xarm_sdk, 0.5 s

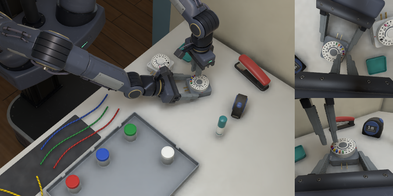R 623 138 823, 54 76 -36, 81 -58 0, 74. L 614 176 869, 0 0 -100, -94 35 0, 14. Camera 1036 -607 1966, -36 44 -82, 77 63 0
right.set_servo_cartesian([623.4, 137.7, 822.9, -179.5, -68.8, 53.8])
right.set_gripper_position(569)
left.set_servo_cartesian([613.7, 176.0, 869.1, 179.9, -0.1, -110.7])
left.set_gripper_position(109)

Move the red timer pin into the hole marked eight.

right.set_servo_cartesian([623.3, 137.8, 823.0, -179.5, -68.7, 53.8])
right.set_gripper_position(492)
left.set_servo_cartesian([615.8, 176.7, 854.4, 179.9, -0.1, -110.7])
